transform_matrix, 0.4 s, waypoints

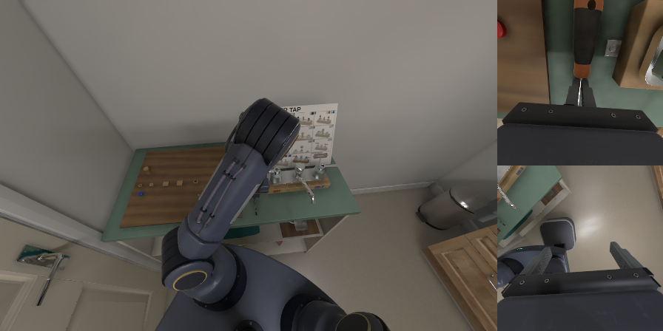R 331 -351 1286, 0 0 -100, 0 -100 0, 110. L 393 172 873, 0 0 -100, 52 -86 0, 6. Base. Head 25 52. Camera 41 31 1583, 56 27 -78, 43 -90 0
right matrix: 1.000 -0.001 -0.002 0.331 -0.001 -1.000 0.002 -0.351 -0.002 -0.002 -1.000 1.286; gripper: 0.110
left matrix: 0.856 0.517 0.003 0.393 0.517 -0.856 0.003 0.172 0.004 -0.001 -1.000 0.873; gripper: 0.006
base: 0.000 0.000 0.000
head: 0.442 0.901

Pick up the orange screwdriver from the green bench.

right matrix: 1.000 -0.001 -0.001 0.331 -0.001 -1.000 0.001 -0.351 -0.001 -0.001 -1.000 1.286
left matrix: 0.856 0.517 0.005 0.394 0.517 -0.856 0.003 0.172 0.006 0.001 -1.000 0.887; gripper: 0.000
